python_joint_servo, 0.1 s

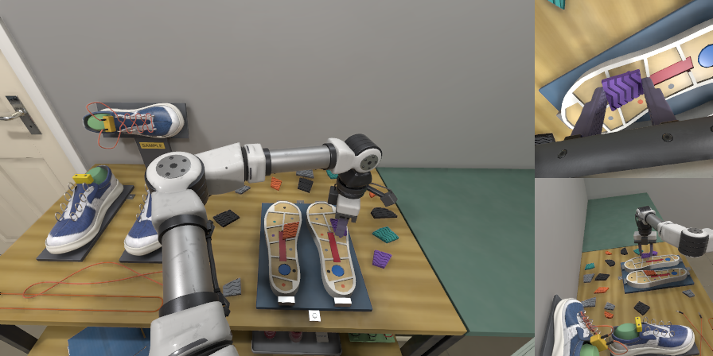R joints -2 100 90 104 80 88 29, 558 -384 875, 0 0 -100, -76 65 0, 44. Torso joints 563. Base. Camera 249 -35 1367, 72 -32 -62, -40 -91 0
arm.servo_j([-0.033, 1.743, 1.568, 1.809, 1.405, 1.529, 0.503])
arm.gripper.move(0.044)
torso.move(0.563)
base.move(0.000, 0.000, 0.000)

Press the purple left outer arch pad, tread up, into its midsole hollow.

arm.servo_j([-0.035, 1.735, 1.579, 1.833, 1.411, 1.518, 0.468])
arm.gripper.move(0.035)
